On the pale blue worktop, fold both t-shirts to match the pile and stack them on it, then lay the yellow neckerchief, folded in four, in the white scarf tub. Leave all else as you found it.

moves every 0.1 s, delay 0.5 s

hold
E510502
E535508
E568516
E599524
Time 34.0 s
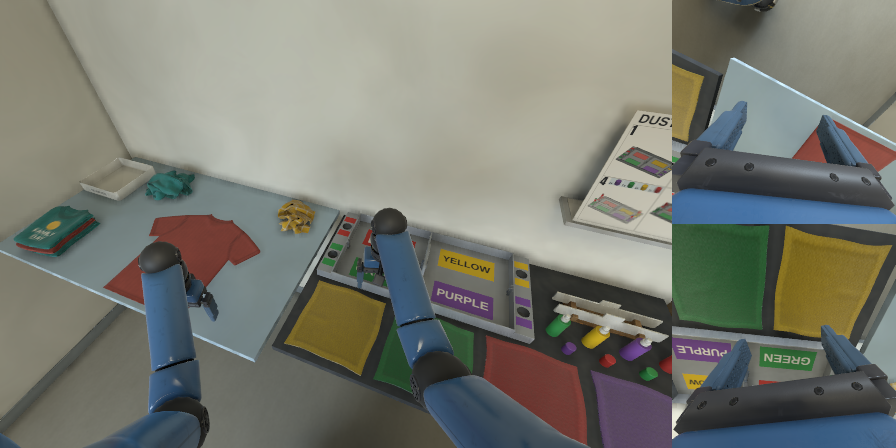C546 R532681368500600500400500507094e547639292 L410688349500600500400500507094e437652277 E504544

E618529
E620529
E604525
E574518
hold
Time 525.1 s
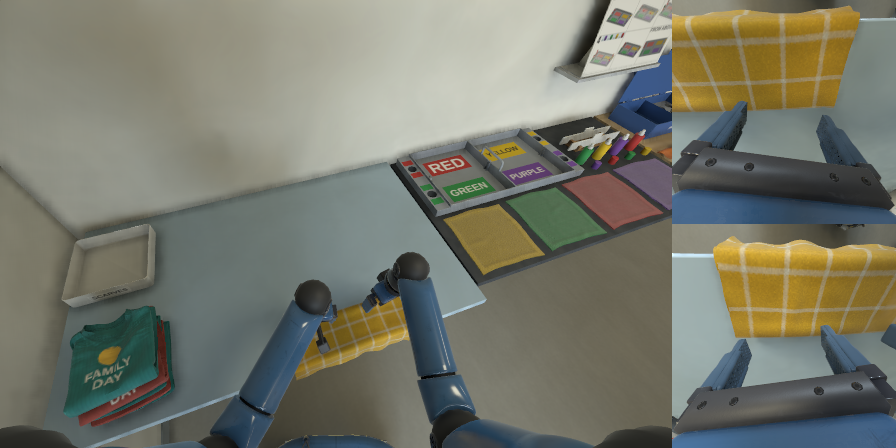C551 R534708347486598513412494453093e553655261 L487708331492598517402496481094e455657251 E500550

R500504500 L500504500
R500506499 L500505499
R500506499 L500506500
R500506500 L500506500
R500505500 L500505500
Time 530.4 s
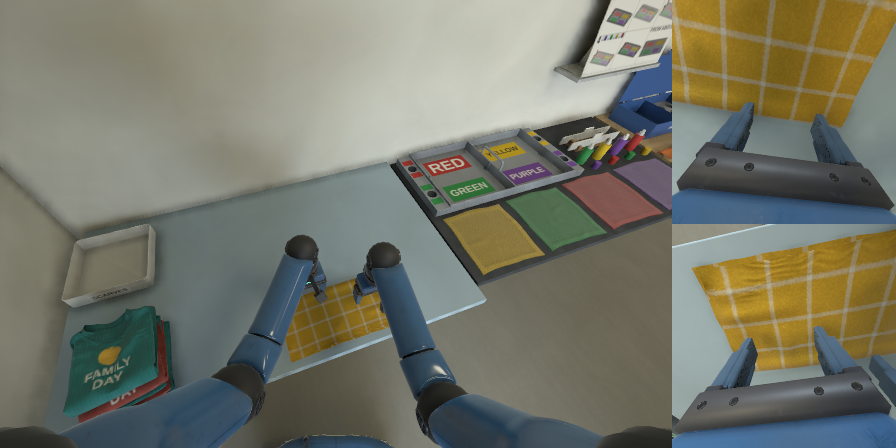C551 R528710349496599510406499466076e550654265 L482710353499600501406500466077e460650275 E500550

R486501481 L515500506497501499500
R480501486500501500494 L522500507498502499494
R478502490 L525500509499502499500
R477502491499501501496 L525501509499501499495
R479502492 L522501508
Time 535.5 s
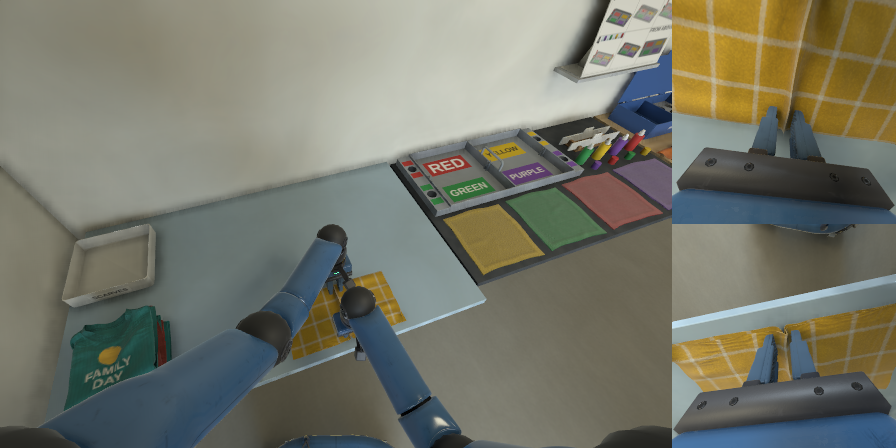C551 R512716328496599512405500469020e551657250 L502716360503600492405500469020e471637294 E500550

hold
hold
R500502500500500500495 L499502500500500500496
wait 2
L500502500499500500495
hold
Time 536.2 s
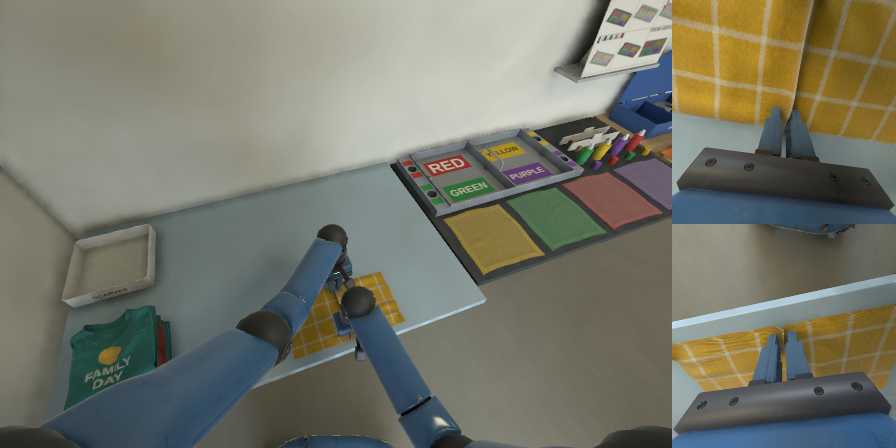C551 R512716328496599512405500468012e551657250 L502716360503600492405500469012e471637294 E500550

hold
hold
hold
hold
hold
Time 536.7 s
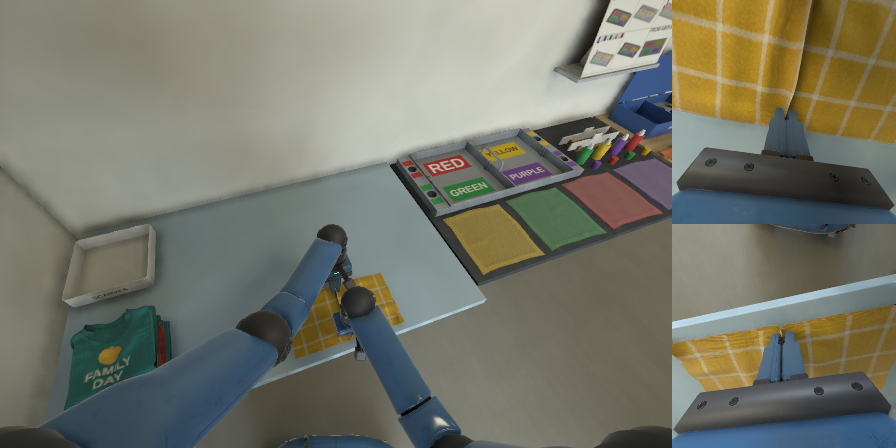C551 R512716328496599512405500468006e551657250 L502716360503600492405500469003e471636294 E500550

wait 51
R501498499 L500498500
R501494499 L500494499
R500490500500500500495 L500489500
R500486500 L500486500
R500485500 L500485500
R500485500 L500485499
R500485500 L500485500
R500486500 L500485500
R500487500 L500487500
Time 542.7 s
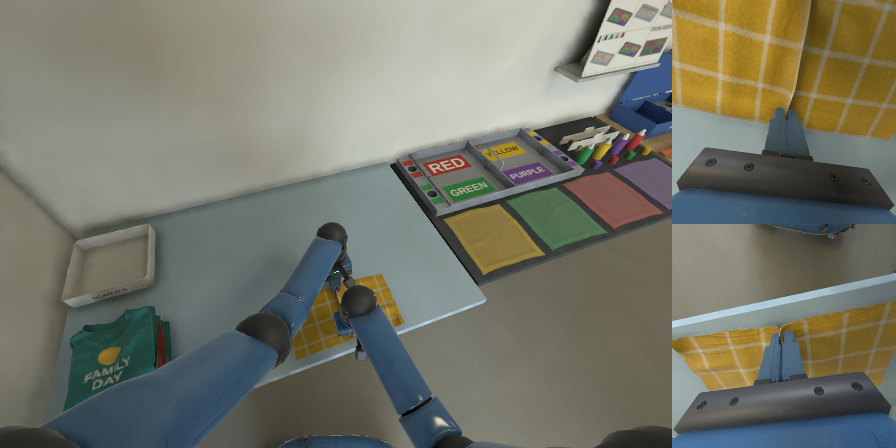C551 R513713327496599512405500468005e551657249 L502713360503600491405500469003e470638292 E500550

R500489500 L500489499
R500491500 L500491500
R500494499 L500494500
L500497500
hold
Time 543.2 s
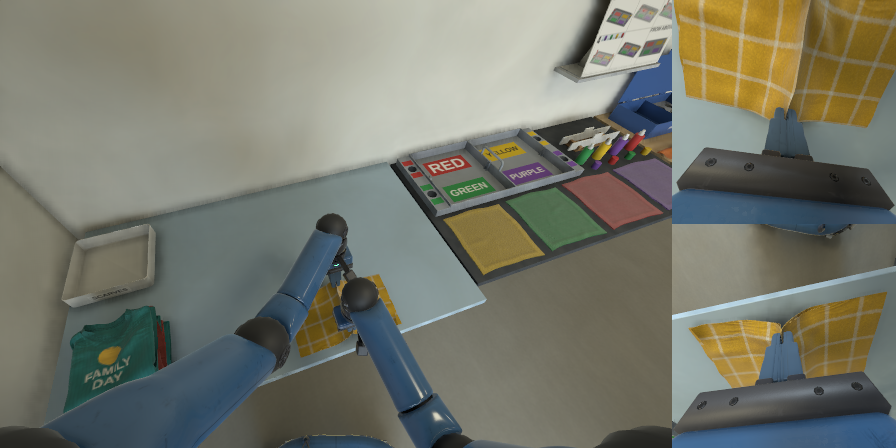C551 R513705327496599512405500468003e551657250 L502705360503600491405500469003e470639291 E500550

hold
hold
R500499500 L500499500
R500495500e500496501 L500495500e500496499
R500488500e500488501 L500488500e500489499
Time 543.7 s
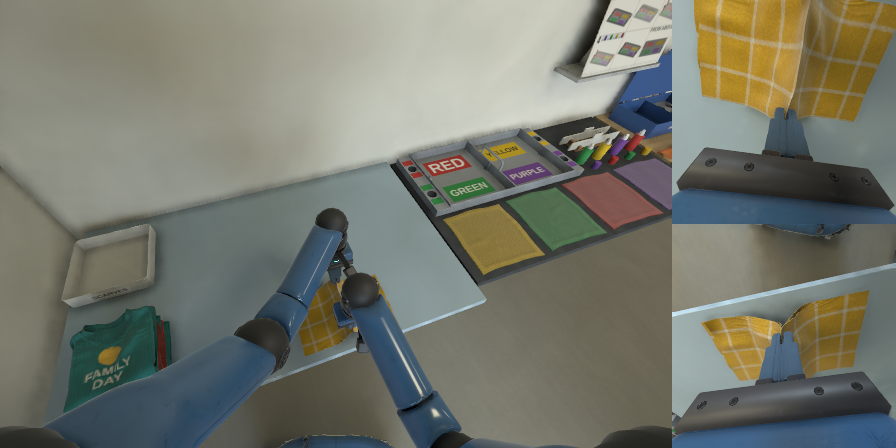C551 R513702327496599512405500468003e551657250 L502702360503600491405500469003e470639291 E500550

R500481500e500482501 L500481500e500482499
R500476500e500480501 L500476500e500480499
R500476499e500480501 L500476499e500481499
R500478499e500480501 L500478499e500481499
R500481500e500480500 L500481500e500481499
R500481500e500480500 L500481501e500480500
R500481500e500480500 L500481500e500480500
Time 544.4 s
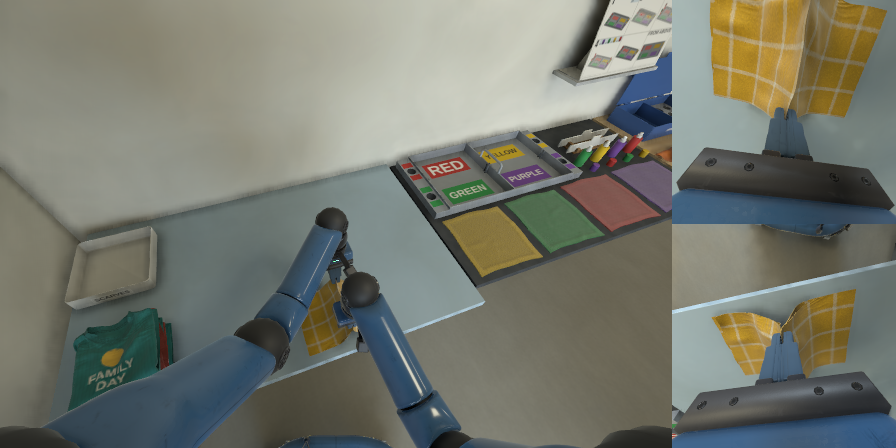C551 R513701327496599512405500468003e551656251 L502701360503600491405500469003e470638291 E500550

R500480500e500480500 L500480500e500480499
R500482500e500480500 L500482499e500481499
R500487500e500480499 L500486500e500481499
R500494500e500488499 Le500489500
hold
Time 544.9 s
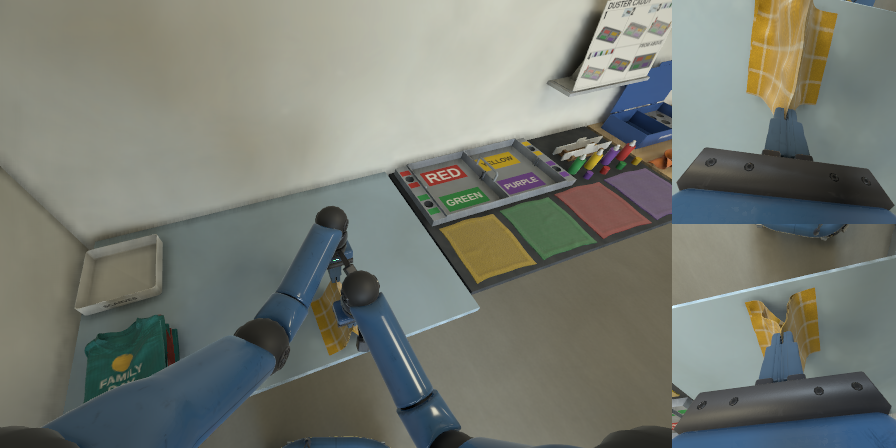C551 R513700327496599512405500468003e551657251 L502700360503600491405500469003e470639291 E500550

hold
R500499500
hold
hold
hold
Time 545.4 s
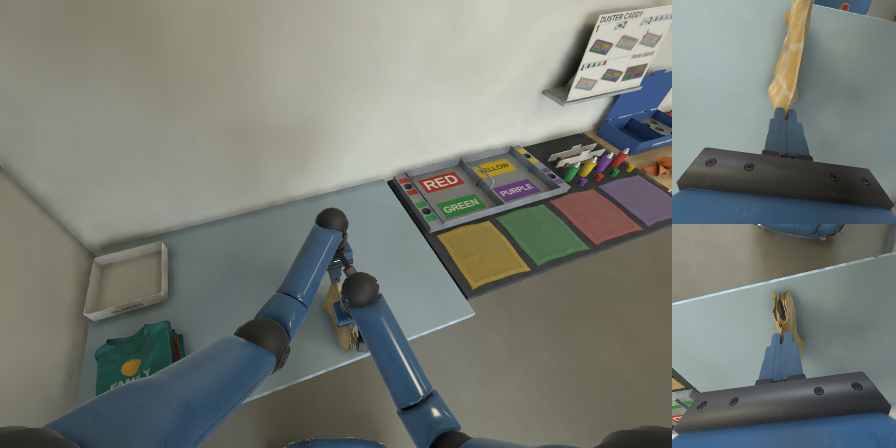C551 R513702328496599512405500468003e551657251 L502702360503600491405500469003e470639291 E500550

hold
hold
hold
hold
hold
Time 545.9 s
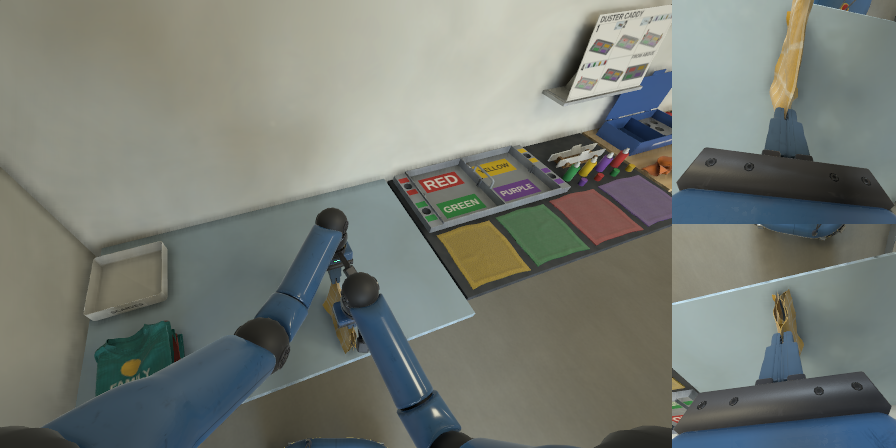C551 R513701327496599512405500468003e551657250 L502702360503600491405500469003e470639291 E500550

hold
hold
R500493502500499498500 L498493501501498498500
R500486505501497496500 L497485504502497496500
R499479509502496494500 L495479508503496494500
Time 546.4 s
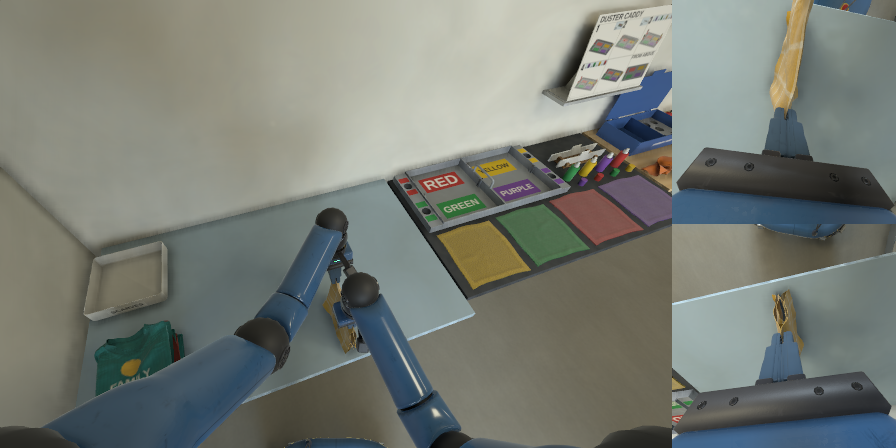C551 R513701327496599512405500468003e551657250 L502701360503600491405500469003e470639291 E500550

R499476513503494492500 L493477511503494493500
R499478516504492492500 L492478512504492492500
R500480518505491492500 L492480514505491492500
R502482521505491492500 L491482515505491492500
R502484522505491491500 L491483516504491492500
R502485523505491491500 L491485517504490492500
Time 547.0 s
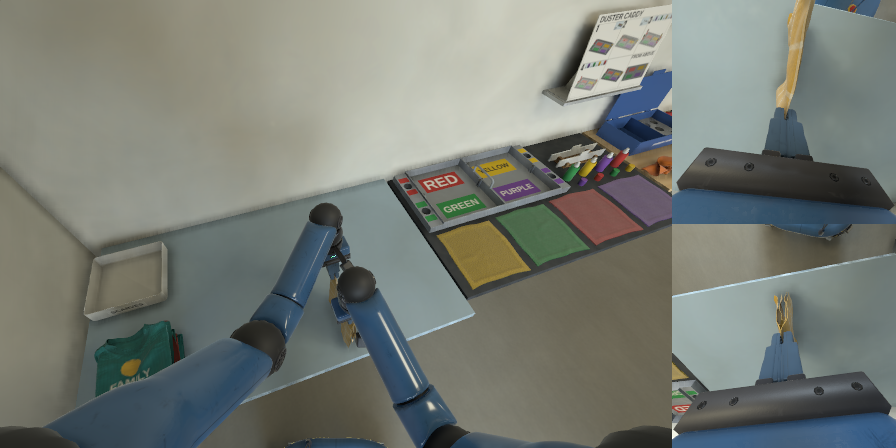C551 R512696330501599513406506465003e549657253 L500696362509599495407506465003e467640290 E500550

R501485524505490492500 L491485519505490492500
R501485525505490493500 L491486519505491492500
R501485526505490493500 L492485519505491492500
R501485528506491493500 L492485520506490493500
R500486529506491494500 L491486521506490495500
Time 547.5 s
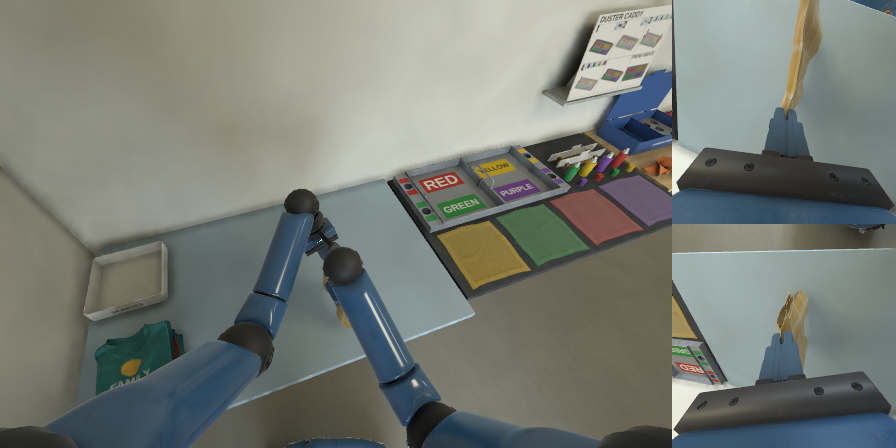C551 R513684342515596524417525450003e542654263 L495684371525597506417525450003e461641291 E500550

R499487529506490495500 L491486521506490495500
R499487530506490495500 L491487521506490495500
R499487530506491495500 L491488521506491495500
R499487530506491495500 L491488521506491495500
R498488530506491495500 L492488521506491495500
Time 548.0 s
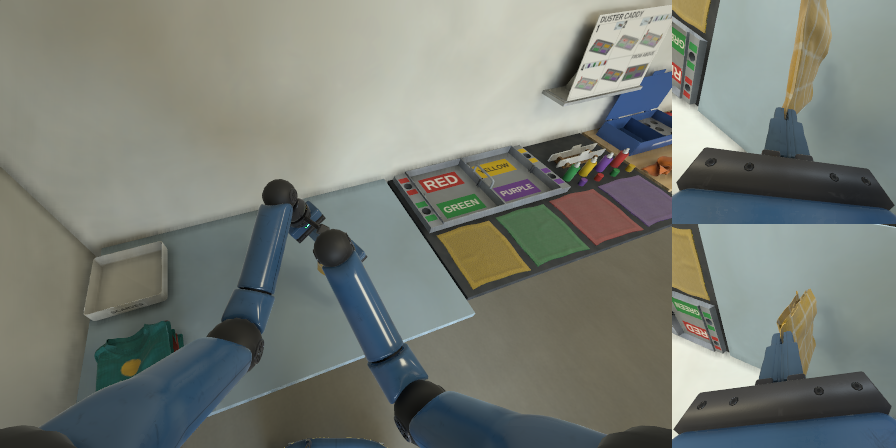C551 R514677355522591535430540440003e539651269 L491677381535591520431540440003e458641292 E500550

R498489530506491496500 L492489522506491495500
R498490530506491496500 L492490522506491496500
R498490530506491496500 L492490521505491496500
R498490530505491497500 L492490521505491497500
R497490530505491498500 L492491522505492498500
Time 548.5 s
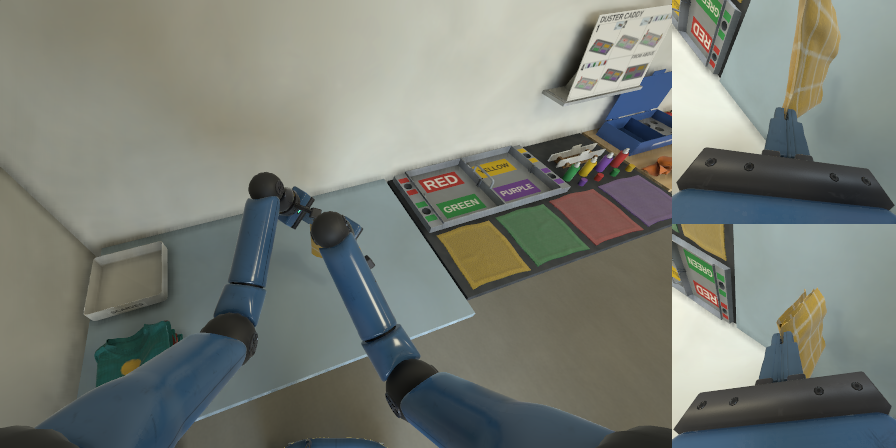C551 R513670373523584550448554433003e536646278 L485669394539584538448554433003e454639294 E500550

R497491530505492498500 L493491522505492498500
R497492531505492498500 L493491522505492498500
R497492531506492498500 L493492522506492498500
R497492530505492498500 L493492522506492498500
R496492530505492499500 L493493521505492498500
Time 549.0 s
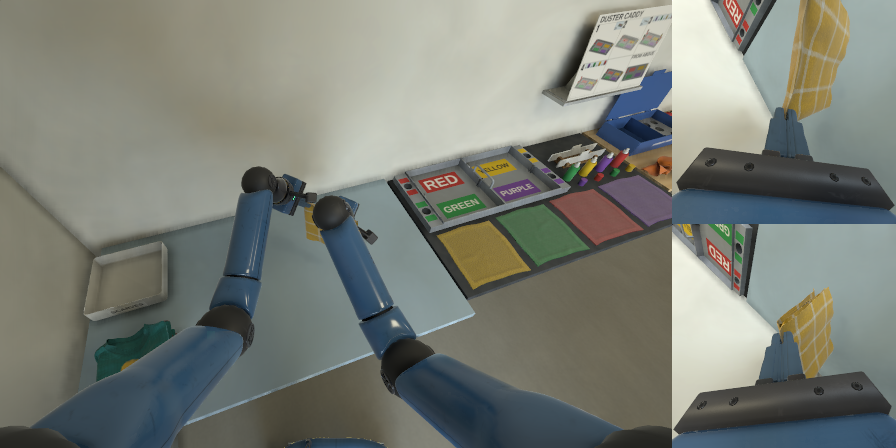C551 R512664390519577561464563432003e534642286 L481664406537577553464564432003e453636298 E500550

R496492529505492499500 L493492521505492498500
R497494526505493498500 L494494519504493499500
R497495523504494499500 L496495517504494499500
R497496517503496499500 L497496513503496499500
R499497511502497499500 L498497508502497499500
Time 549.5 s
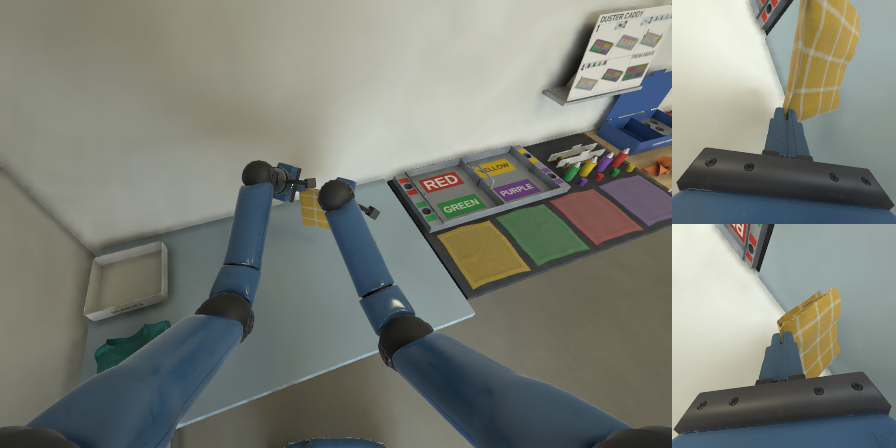C551 R510660408511570571477571433003e534635295 L477660418531569565477572434003e453632302 E500550

R499499505
L500499500
R500499499
hold
hold
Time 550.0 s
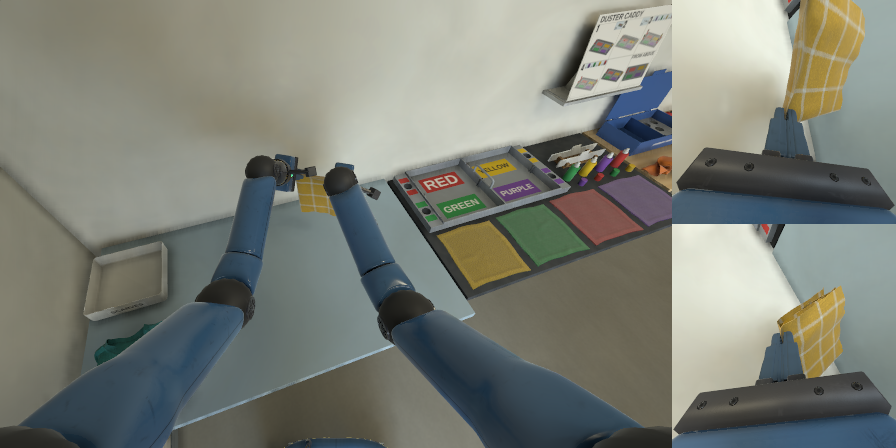C551 R508658420505564576486576437003e533629301 L474657428525564572486576437003e454629306 E500550

B501503504
B505509514
B509518528
B512526542
B515533553
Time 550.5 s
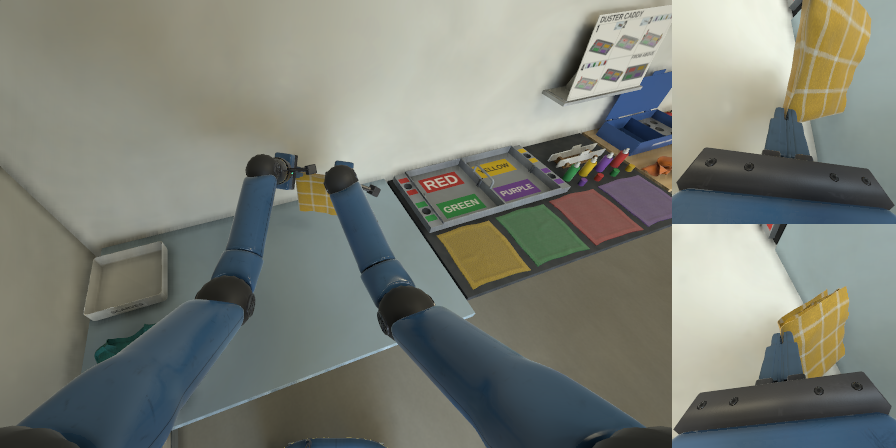C551 R508657421504564577486576437003e533629302 L474657428524564573486577437003e454628306 E500550

B518539561
B520544568
B520546571
B519545572
B518543569
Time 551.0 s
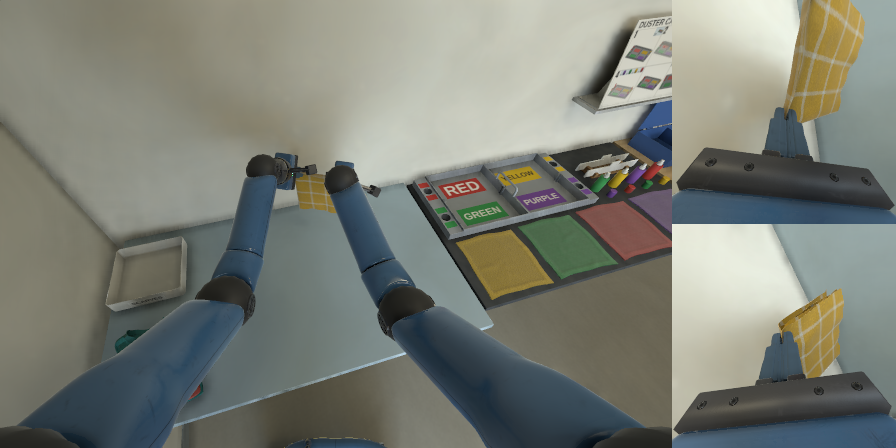C551 R507657421504564577486576437003e527629304 L473657429524564573486577437003e448628307 E500550

B517540565
B516536558
B513530548
B510522535
B507513522
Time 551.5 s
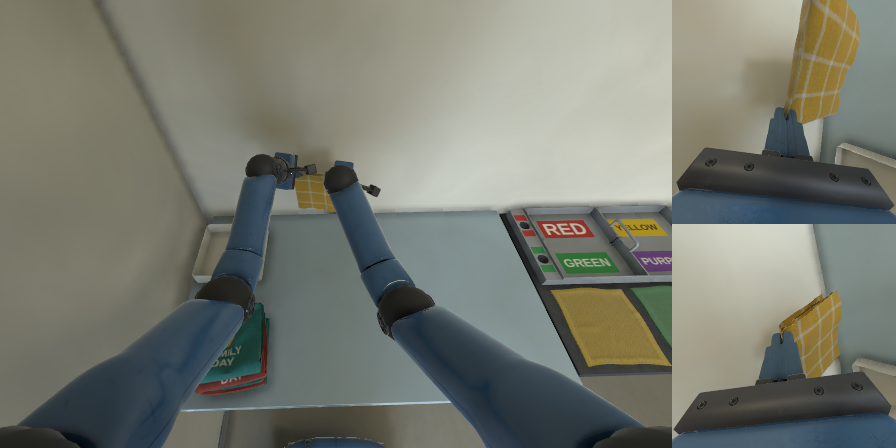C551 R508658421505564576486576437003e529629303 L474658428525564573486577437003e450628305 E500550

B503505509
hold
hold
hold
hold
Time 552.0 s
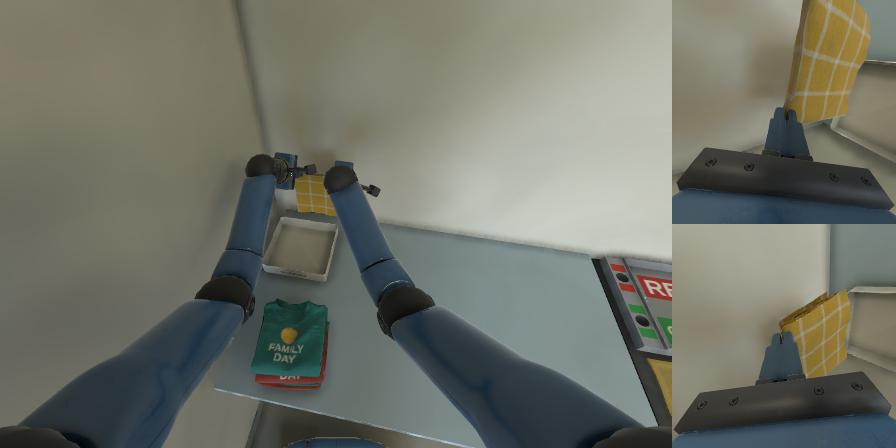C551 R509658421505564576487576437003e535629301 L475658428525564573487577437003e456628305 E500550

hold
B500500500
hold
hold
hold
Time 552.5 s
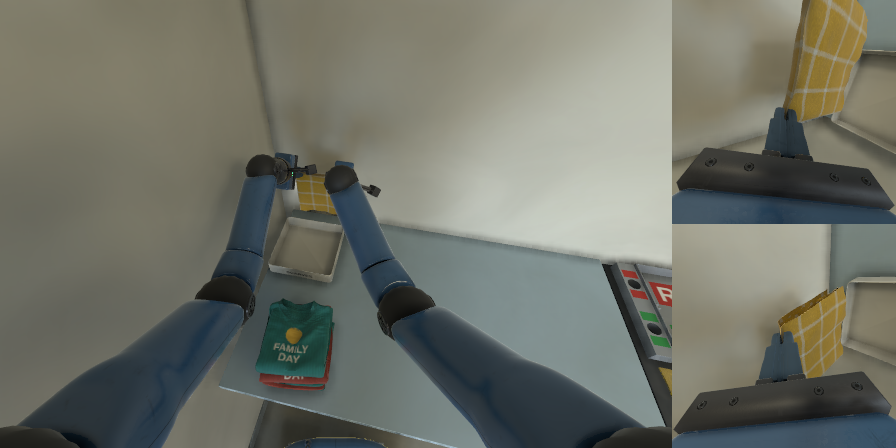C551 R508657421504564577486576437003e532629302 L474657429524564573486577437003e452628307 E500550

hold
hold
hold
R499500500 L499500500
hold
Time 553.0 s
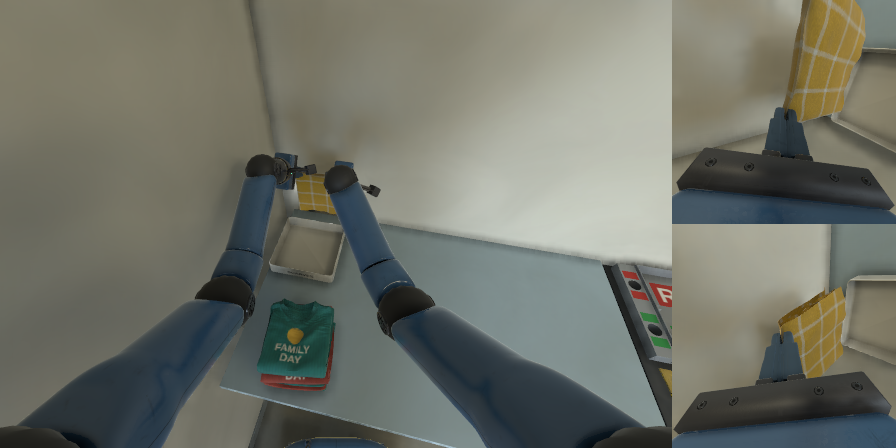C551 R508657421504564577486576437003e533629302 L474657428525564573486577437003e454628306 E500550

hold
hold
hold
hold
hold
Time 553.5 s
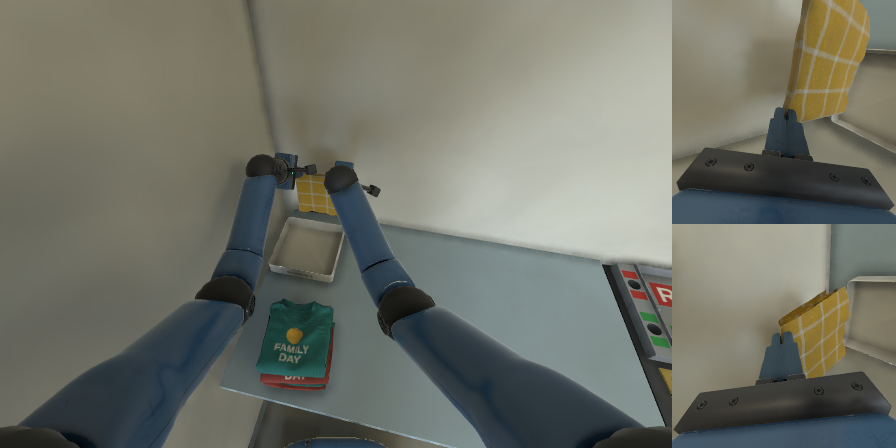C551 R508658421504564577486576437003e534629302 L474657428525564573486577437003e454628306 E500550

hold
hold
hold
hold
hold
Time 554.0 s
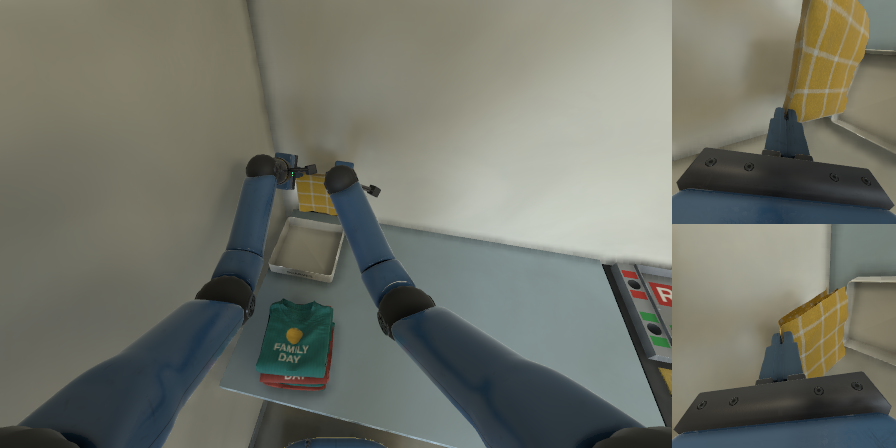C551 R508657421504564577486576437003e533629302 L474657428524564573486577437003e454628306 E500550

hold
hold
hold
R497499502501500500500 L498499502501500500500
R495499504502499500500 L495499504501499500500
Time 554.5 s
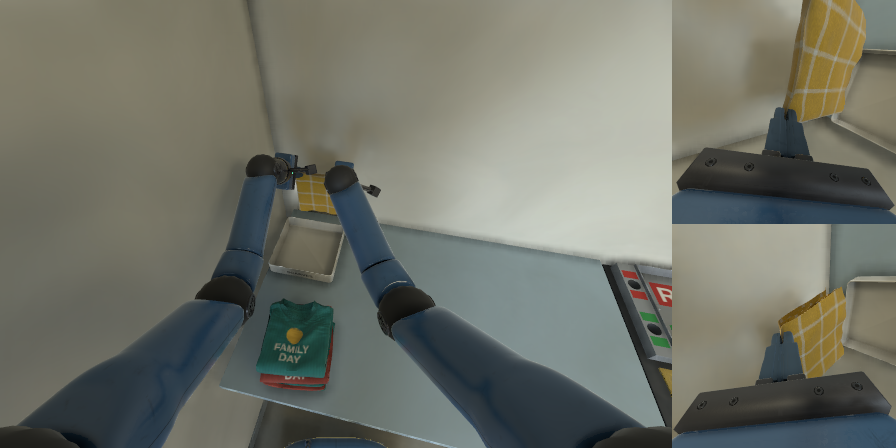C551 R508657421504564577486576437003e533629302 L474657428525564573486577437003e454628306 E500550

R492499506502499500500 L491500506502499500500
R490499508503499500500 L489500508503499500500
R489499509503498500500 L489499508503499500500
R489499508503498500500 L490499508503498500500
R489498508503499500500 L490499508503498500500
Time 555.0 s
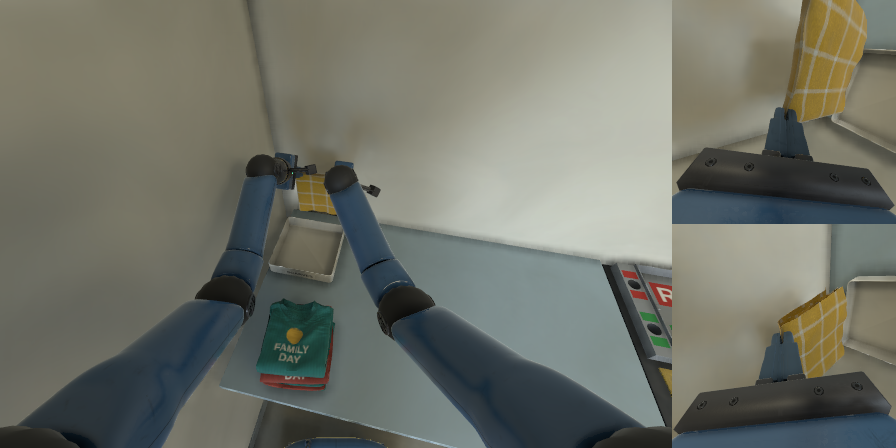C551 R508657422504564577486577437003e533629302 L474657429525563573486577438003e454628306 E500550

R489498508503499500500 L490500508503499500500
R490499507503499500500 L490499507503499500500
R492499506503498500500 L491499506502499500500
R494499504 L494499505502499500500
R496499503501500500500 L497500503
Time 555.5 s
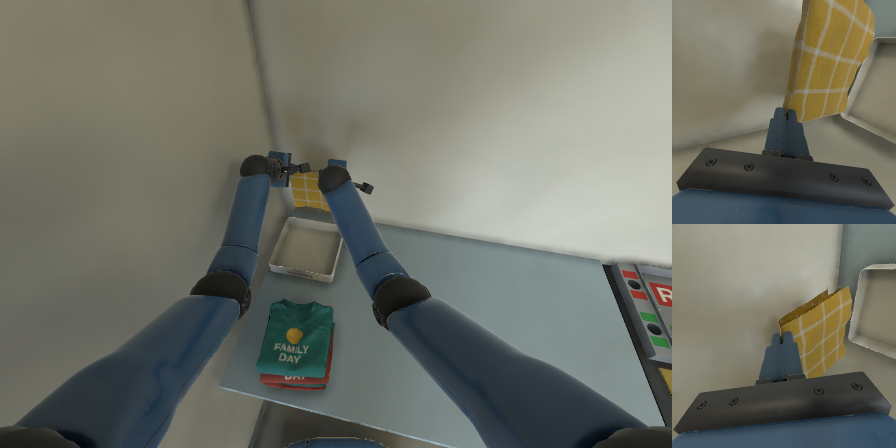C551 R503657426502560580488580441003e531625304 L469657433523560577488580441003e452626308 E500550

R498499502501500500500 L499500501
hold
hold
hold
R500501499 L500500499
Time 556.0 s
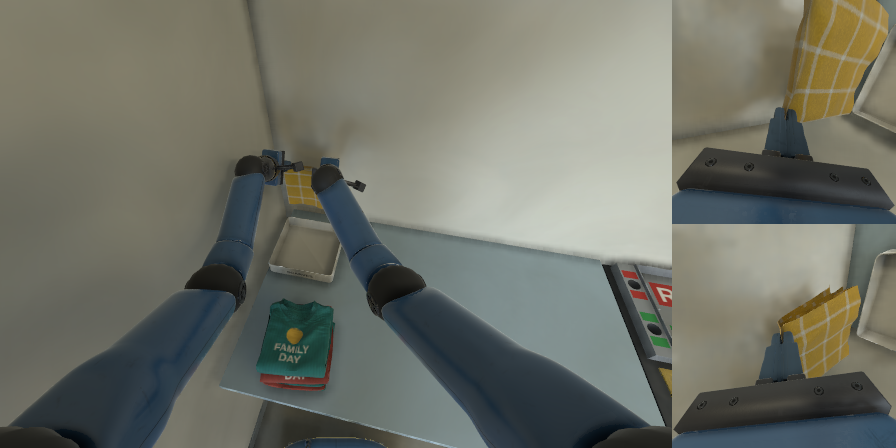C551 R497657430500556583489583445003e528620308 L464657437521556580489583445003e450624310 E500550

R500504499e500504500 L500503499e500504500
R500509499e500510500 L500509500e500510500
R500515500e500517500 L500516500e500516500
R500521500e500520500 L500521500e500520500
R500525500e500520501 L500525500e500520500
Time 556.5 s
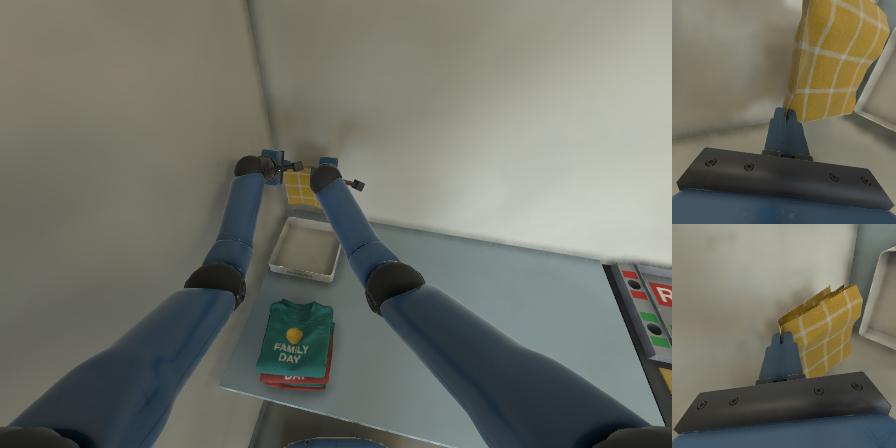C551 R497657431500555583489583445003e528620308 L463657437521556580489583445003e450624310 E500550

R500525500e500519501 L500525500e500520500
R500520500e500519501 L500521500e500520500
R500518500e500520500 L500518499e500520500
R500519499e500520500 L500518499e500520500
R500518499e500520500 L500518499e500520500
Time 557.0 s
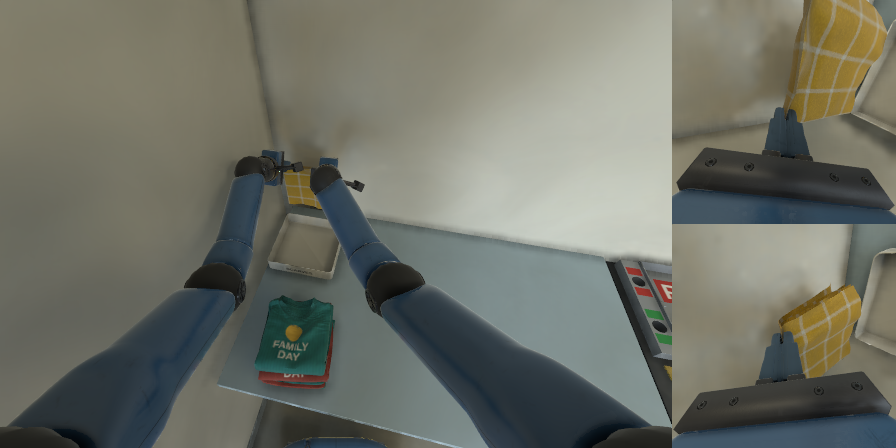C551 R497658430500555583489583445003e528621308 L463658437521556580489583445003e450625310 E500550

R500518500e500520500 L500518500e500519500
R500518500e500520500 L500519500e500520500
R500519500e500520500 L500520500e500520500
R500520500e500520500 L500520500e500520500
R500520500e500521500 L500520500e500520500
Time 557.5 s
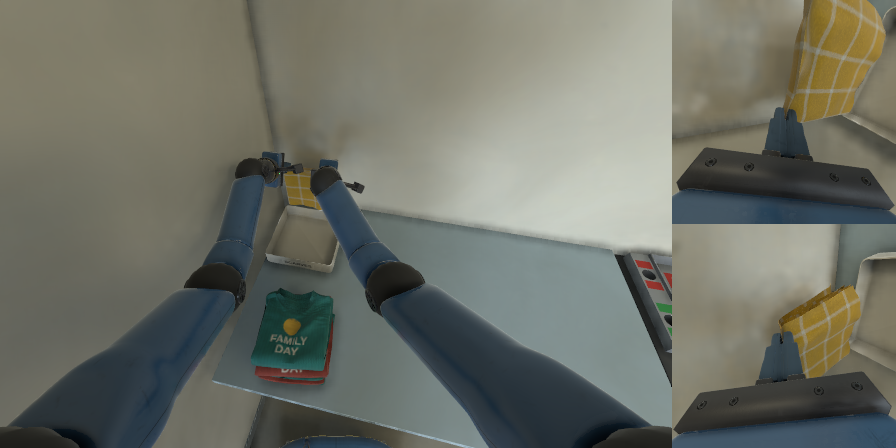C551 R497659430500555583489583445003e528621308 L463659437521556580489583445003e450625310 E500550

R500519499e500521500 L500519499e500521500
R500517499e500521499 L500517499e500520500
R500513500e500520500 L500513500e500520500
R500507500e500513500 L500506500e500513500
hold
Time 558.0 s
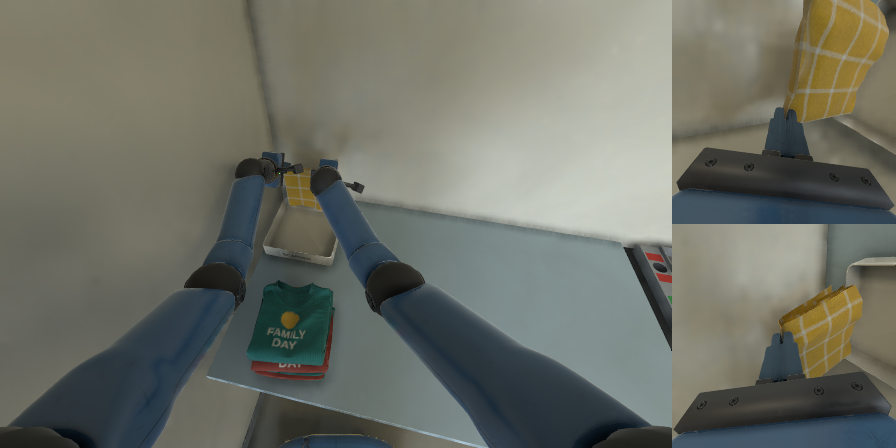C551 R497659430500555583489583445003e528621308 L463659437521556580489583445003e450625310 E500550

L500499499
hold
hold
hold
hold
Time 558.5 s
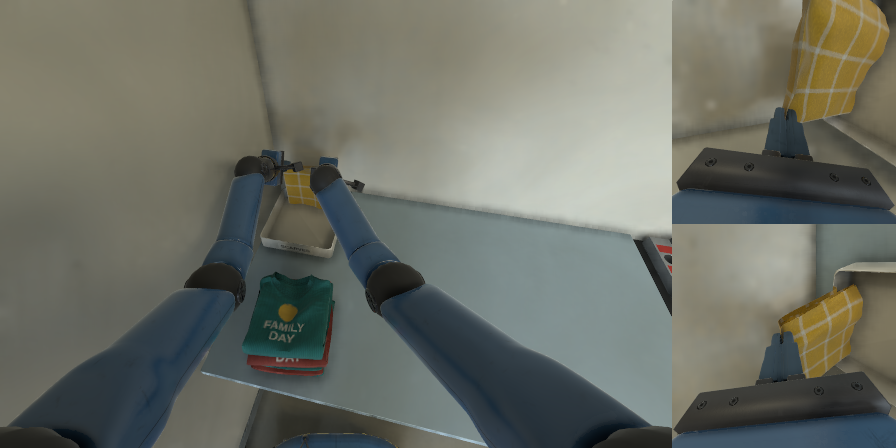C551 R497657430500555583489583445003e528620308 L463657437521556580489583445003e450624310 E500550

hold
R501500501 L501500501
R502501502501500500500 L502501503501500499500
R503501505502500499500 L503501505502500499500
R503501506503500499500 L502502506503500500500
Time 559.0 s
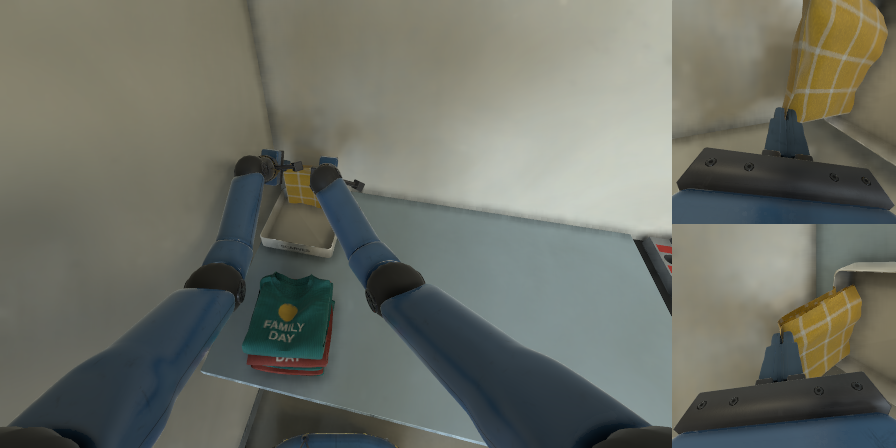C551 R497657431500555583489583445003e528620308 L463657437521556580489583445003e450624310 E500550

R503502506503500500500 L503502506503500500500
R502502505 L503502505502500499500
R502501504501500500500 L502501504
R502500502501500499500 L501500502501500500500
R501500501 L501499501
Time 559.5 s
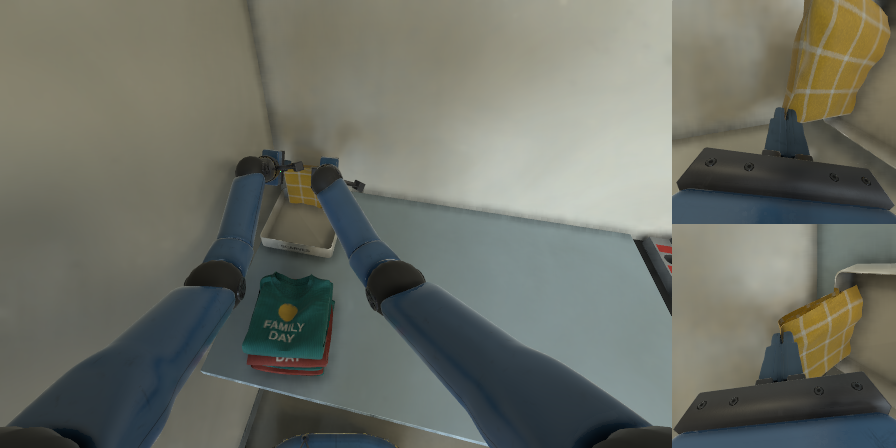C551 R498657432501554584490584447003e528618309 L464658439521554581490584447003e450622312 E500550

L500500499
R499500496 L499500496
R498502492498500501500 L498502493498500500500
R498504489497500501500 L498503490497500501500
R498505488497500500500 L498505487497500501500
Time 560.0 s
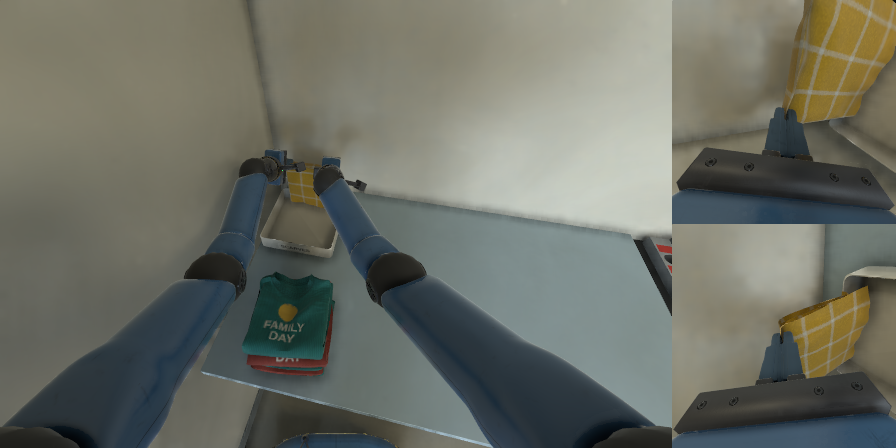C551 R499658434501551586490586449003e528616311 L465658441522552583490586449003e451620313 E500550

R497506487496500501500 L498507487496500501500
R497507487495500501500 L497508488495500501500
R497509488495500501500 L497509488495500501500
R498511489494500501500 L498511488494500501500
R498511490494500501500 L498511490494500501500
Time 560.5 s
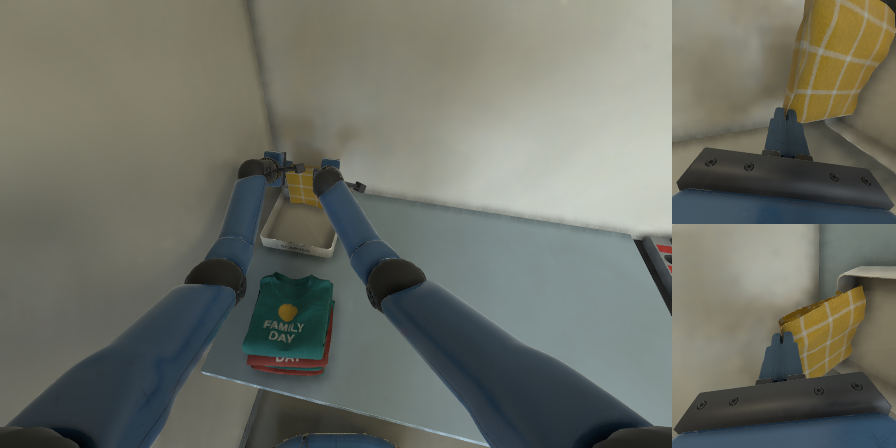C551 R498660431501554584489584446003e528620307 L464660438521554581489584447003e450625310 E500550

R498511491494500501500 L498511491494500501500
R499511492495500501500 L499511492495500501500
R499510494496500501500 L499510494495500501500
R499508496497500501500 L499508496496500501500
R499505497497500501500 L499505498
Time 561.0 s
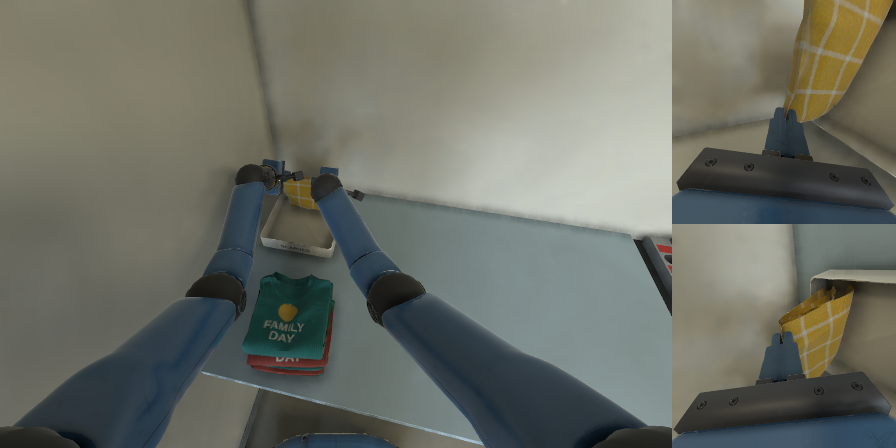C551 R497665425500562579488578439003e529624305 L463665431520562575488578439003e450628307 E500550

L500502499499500500500
hold
R501500500
hold
hold
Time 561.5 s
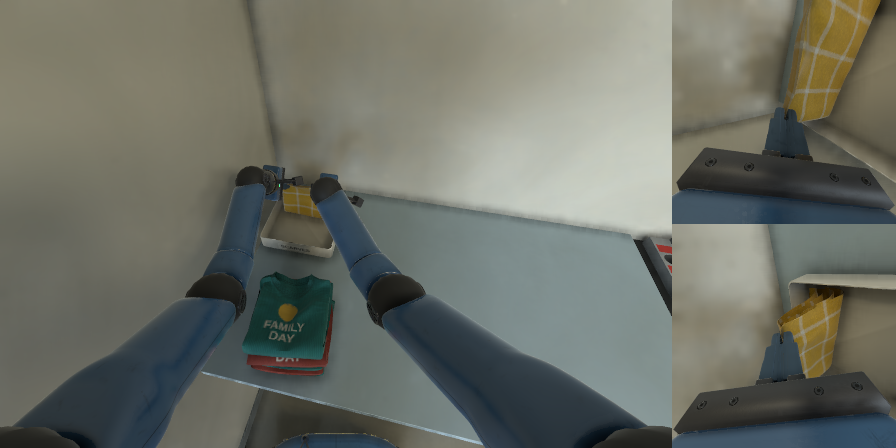C551 R496670421499568574486573433003e528624305 L462670428519569570486572432003e450628307 E500550

hold
R499502497499500500500 L499502497499500500500
R498505493498500500500 L499505493498500501500
R498508490496499501500 L498509490496500501500
R498510488495499501500 L498511488495500501500
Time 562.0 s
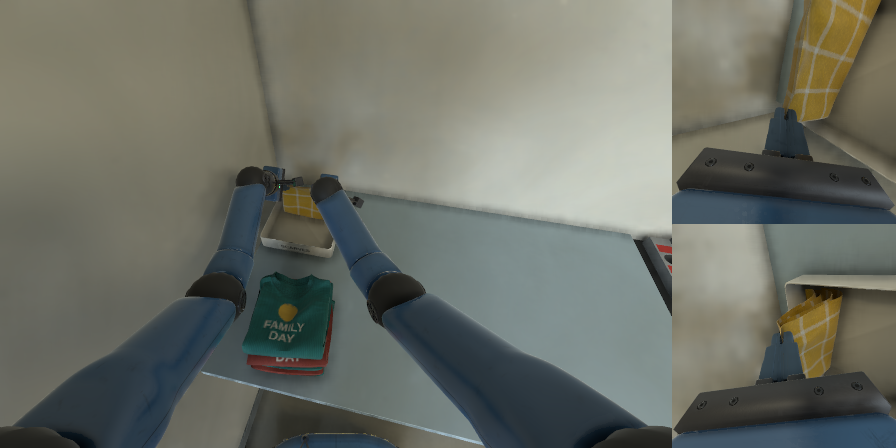C551 R496671421498569573486572432003e529623305 L462671428519570569486572432003e450627307 E500550

R498511487494500501500 L498511487494500501500
R497512487494500501500 L498511487494500501500
R497511488494500501500 L497511488494500501500
R498511488495500501500 L497512488494500501500
R498511487495500501500 L497512487495500501500
R498512487494500501500 L498511487495500501500
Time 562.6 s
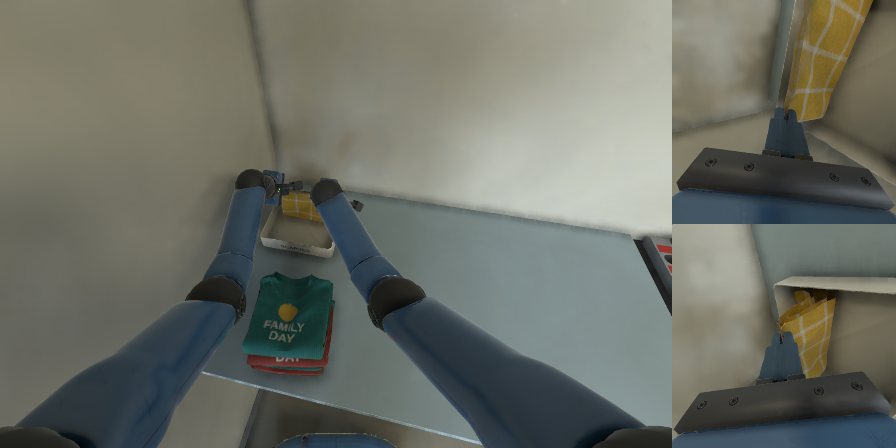C551 R495675416497573568486567427003e529626303 L462675423518574565485567427003e450630305 E500550

R497511488494500501500 L498511488495500501500
R498511488495500501500 L497511488495500501500
R498511488496500501500 L497511488495500501500
R497511488496500501500 L498511488495500501500
R498512488495500501500 L498512488495500501500
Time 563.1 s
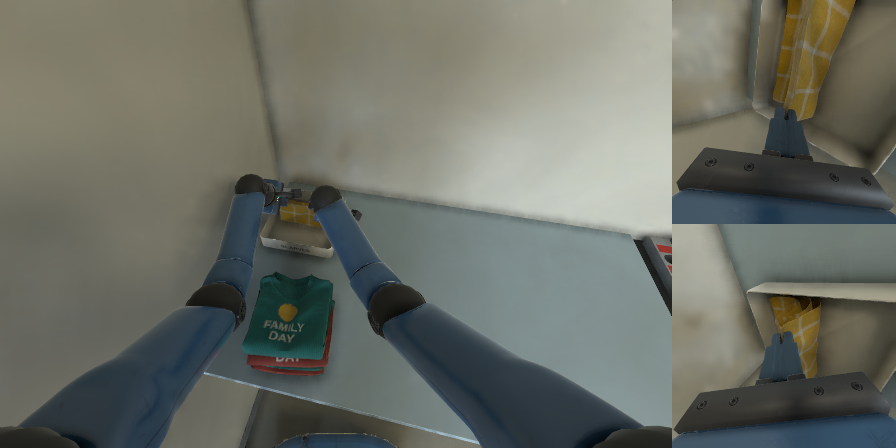C551 R494681409496580560484559421003e529628301 L460682416517581556484559421003e450632303 E500550

R498512488495500501500 L498512488495500501500
R498511488495500501500 L497511488496500501500
R497511488495500501500 L497511488496500501500
R497512488495500501500 L498512488495500501500
R498512489495500501500 L498512489495500501500
